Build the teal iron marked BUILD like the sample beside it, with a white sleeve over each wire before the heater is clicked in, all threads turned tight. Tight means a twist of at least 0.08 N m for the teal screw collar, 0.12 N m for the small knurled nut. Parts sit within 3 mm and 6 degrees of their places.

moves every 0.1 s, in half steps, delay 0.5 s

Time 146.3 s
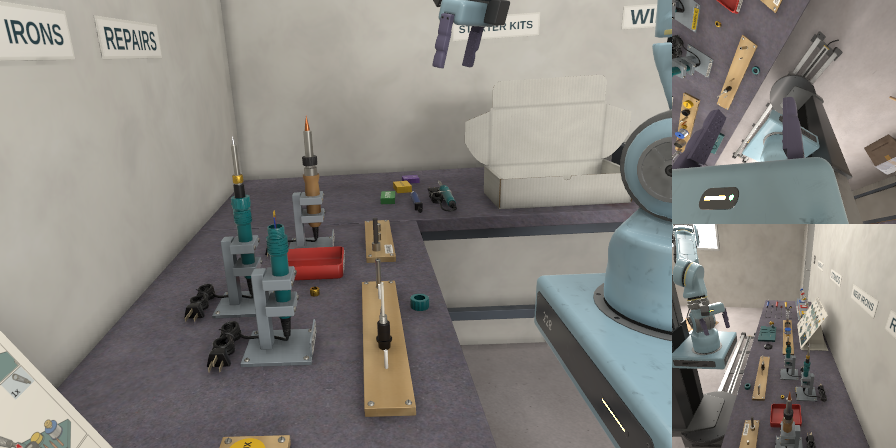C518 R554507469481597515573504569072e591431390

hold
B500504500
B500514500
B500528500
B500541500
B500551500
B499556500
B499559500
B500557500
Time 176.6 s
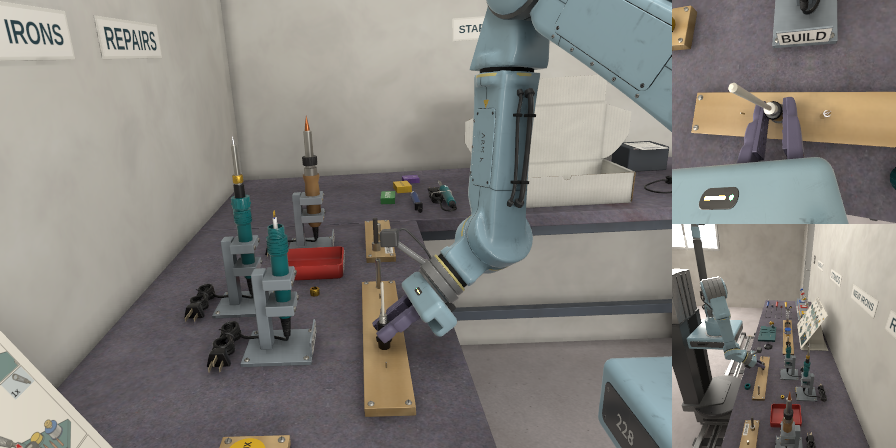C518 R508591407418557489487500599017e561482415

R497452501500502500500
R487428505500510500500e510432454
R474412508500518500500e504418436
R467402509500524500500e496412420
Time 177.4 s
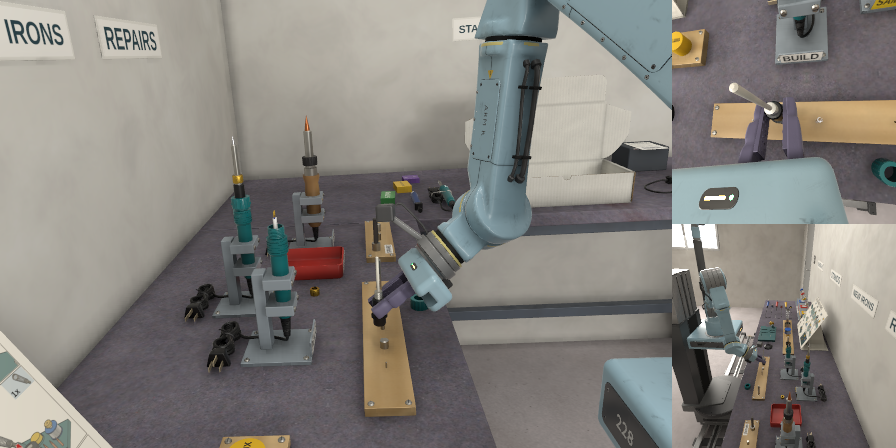C518 R506579407418557493492500600016e563473409

R462406512499528502500
R450416515500524500500
R436436515500520500500
R427466516
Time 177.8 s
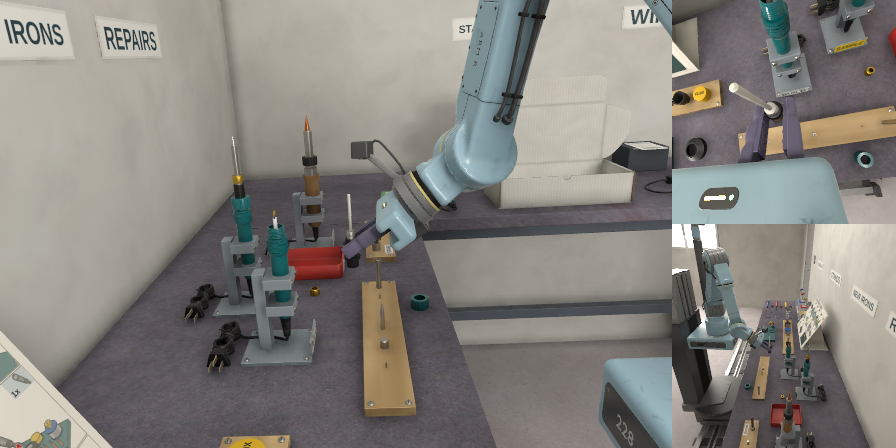C518 R498557409418557510512500599016e562454391

R428492514502504501500
R447514511
R472522505
R490516502
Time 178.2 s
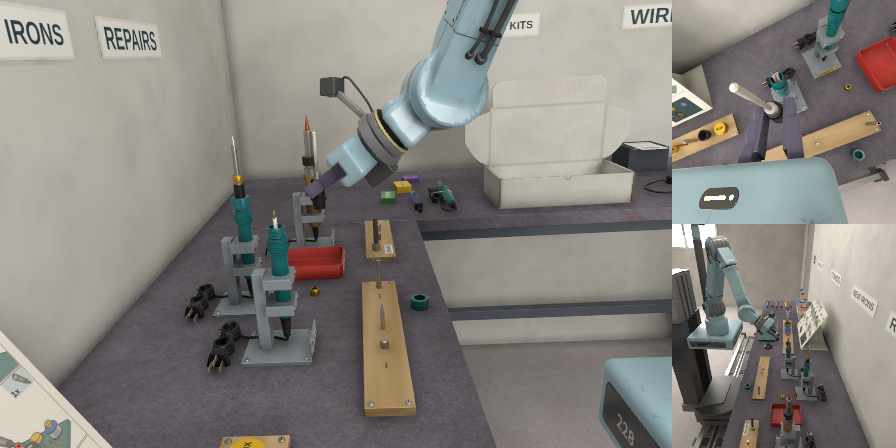C518 R488538412422557525531501595016e564443372

hold
hold
hold
hold
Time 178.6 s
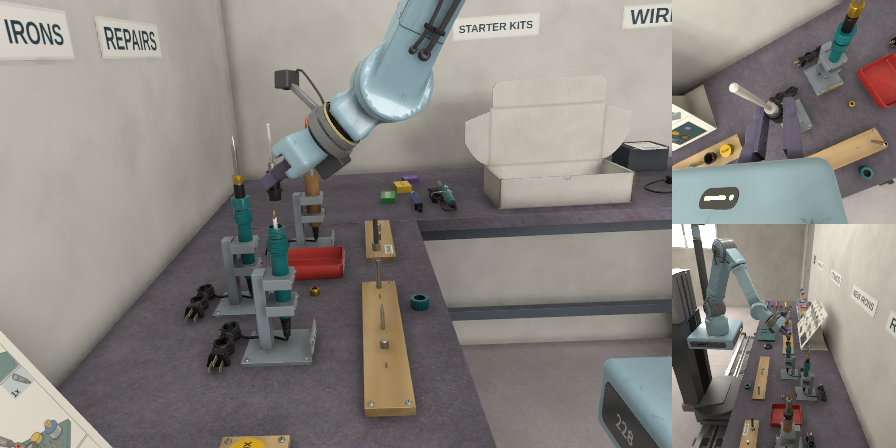C518 R475537414422556528534500594016e556445371

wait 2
R500502500
R502504501499500497500
R502506501
R502508501
R500512500
R500512500
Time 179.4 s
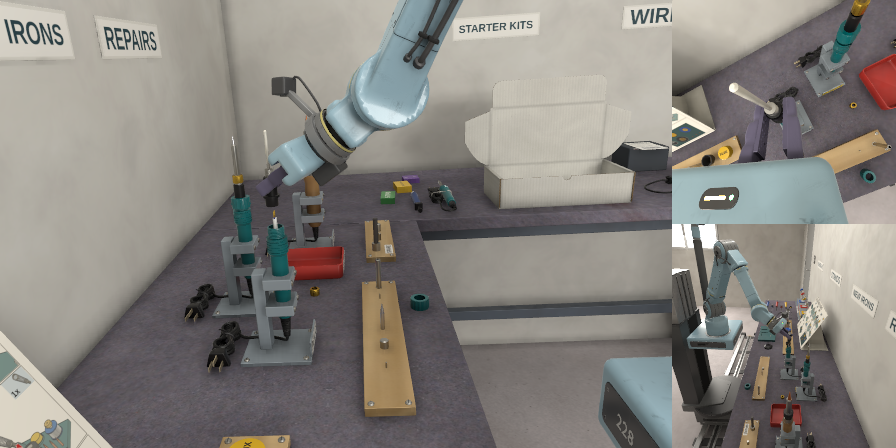C518 R474539415422556528534500594016e554446372

R500512500
R500510500
R500510500e499506508
R500510500e499506508
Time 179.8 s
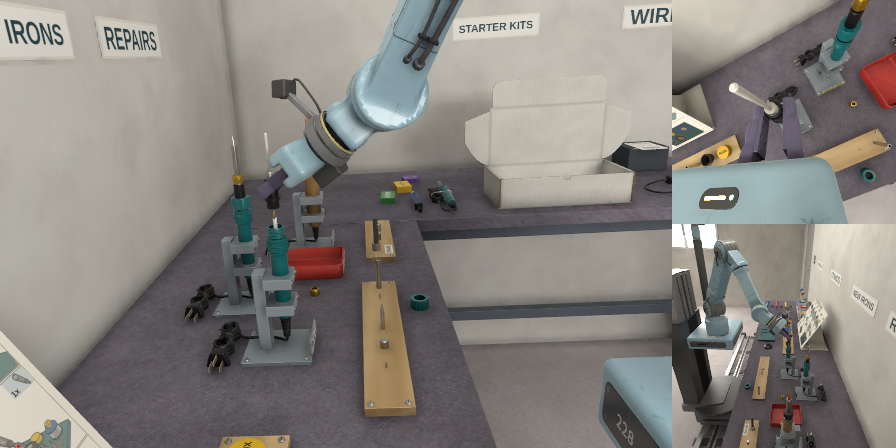C518 R474540415423557528534500594016e554446372

R500512500e495506506
R500512500
R500510500
R500510500
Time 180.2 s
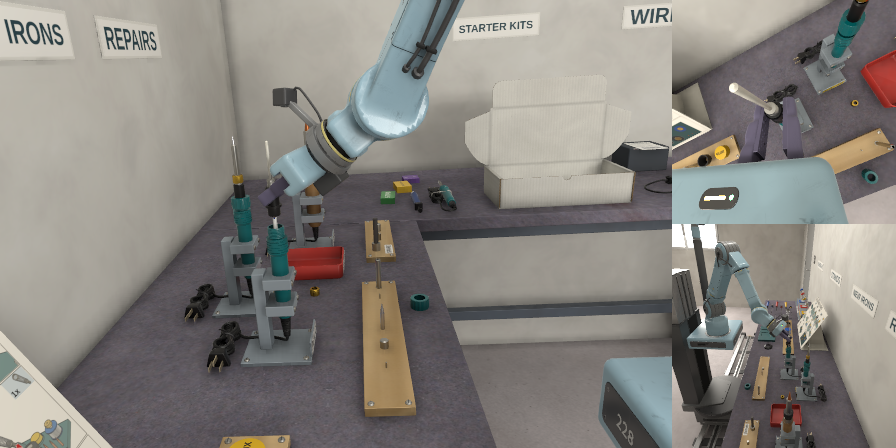C518 R474543415423557528534500594016e552448373

R500510500
R500510500
R500510500
R500512500
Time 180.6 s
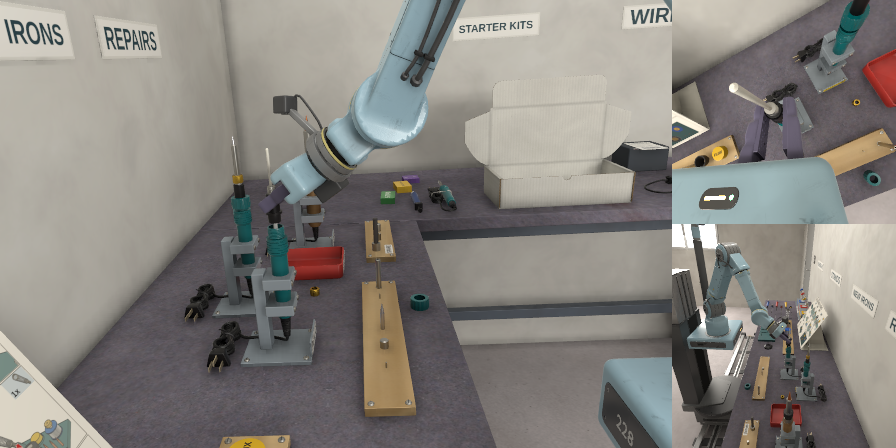C518 R474545415423557528534500594016e551449374

R500512500
R500512500
R500510500
R500514500
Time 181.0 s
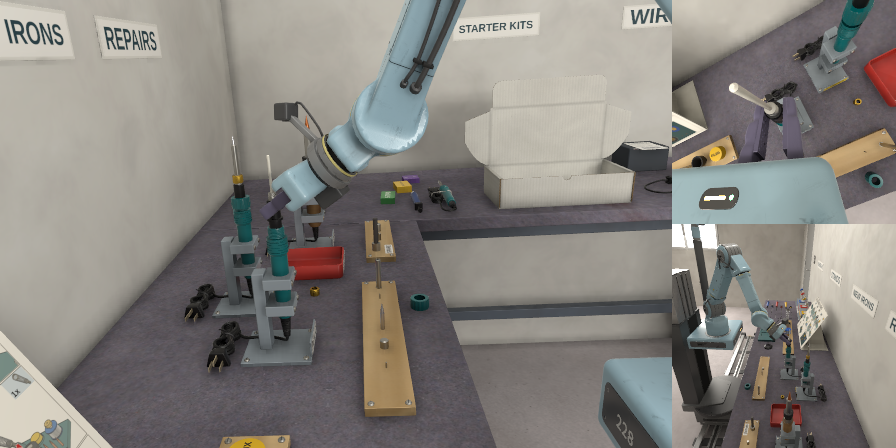C518 R474547415423557528534500594016e550450375

R500520500
R500522500
R500528500
R500532500
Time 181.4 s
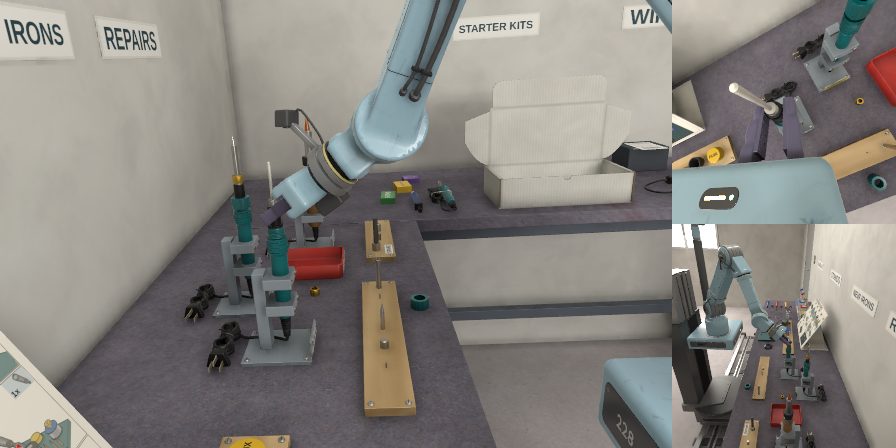C518 R474549415423557528534500594016e548451376

R497502501500500500500
R500502500500500496500
hold
hold
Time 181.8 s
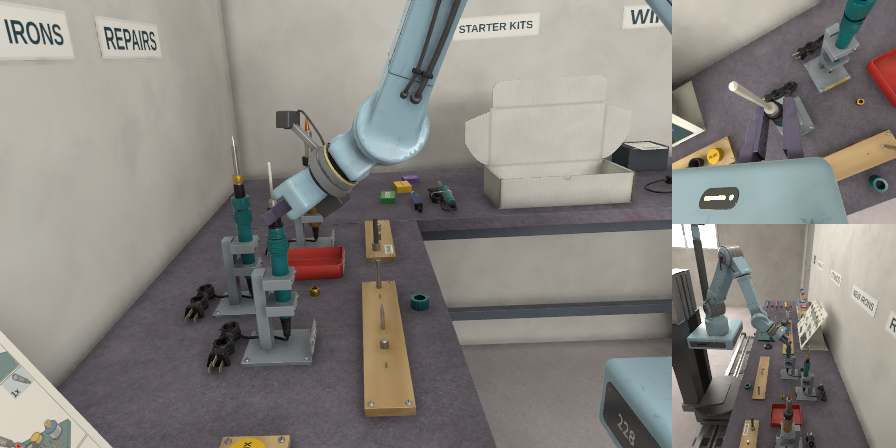C518 R474549415422556528534501594016e548452377

hold
hold
R500502500500500496500
R500500500499500497500
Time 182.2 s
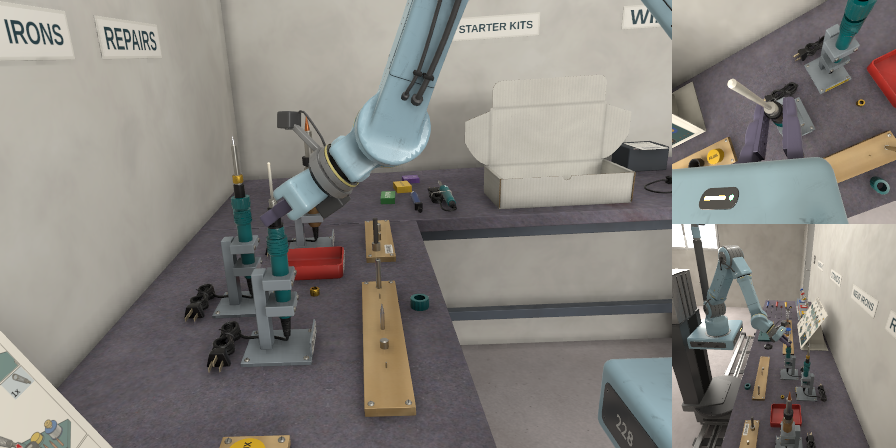C518 R474549415421555528534501594016e548452376

R502498501500500500500
R502496501
R500494500
hold
hold
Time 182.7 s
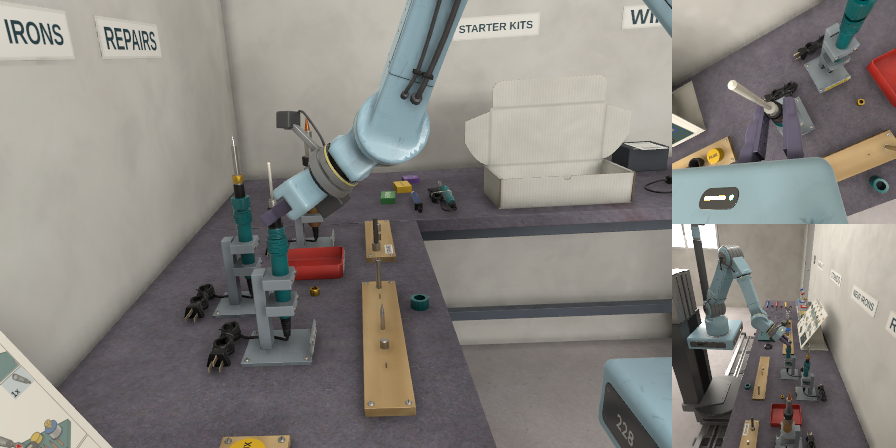C518 R474549415422556528534501594016e548452376

R502498501
R502500501500500500512
hold
R501502498
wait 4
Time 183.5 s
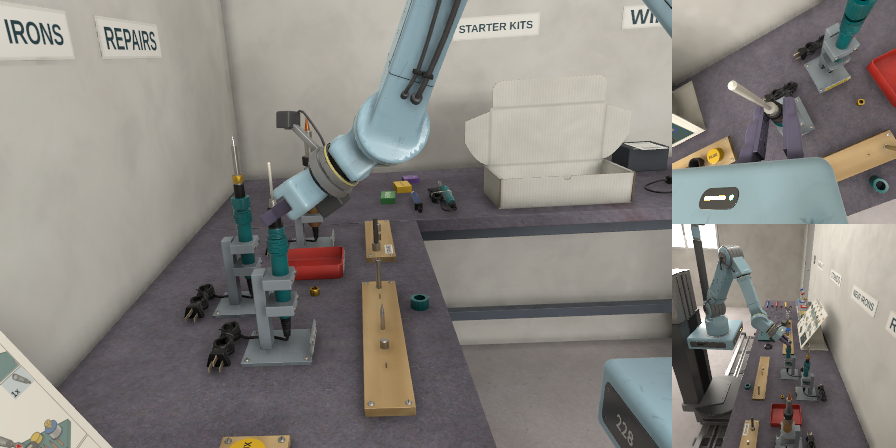C518 R474549415422556528534501594019e548451376

R515498496
R531494494
R553494493
R570504496500500500508
R579524509
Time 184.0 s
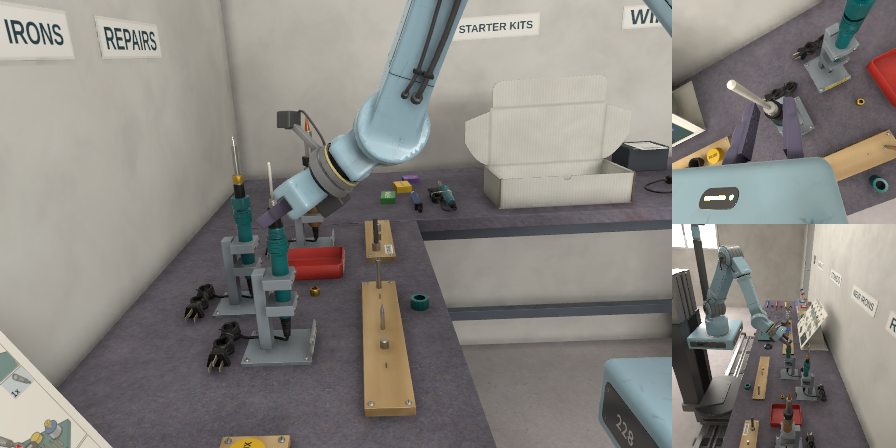C518 R474549415422556528534501594028e548451376

R583544526500500500513e524518550
R580556536e523528565
R578554537e523532565
R579556535501500498500e525536566
